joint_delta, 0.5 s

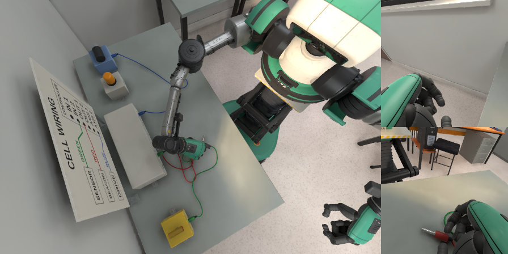R joints 102 20 -101 56 -45 94 103, 515 -76 27, -33 -17 -93, -47 88 0, 8, tips 17 31 106, 18 63 108, 6 44 74, -10 40 66, -21 39 60. L joints 114 106 -77 133 79 -74 71, 442 371 209, 22 -31 -92, -82 -57 0, 8, tips 17 -31 106, 18 -63 108, 7 -43 74, -10 -40 66, -22 -39 60. Torso joints 165. Base. Camera 668 43 814, -21 -24 -95, -74 68 0

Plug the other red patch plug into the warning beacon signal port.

R475461493461486506461500t500500501i500499500m500500500r500500500l500500500 L500500500500500500500499t500500500i500500500m500500500r500500500l500500500
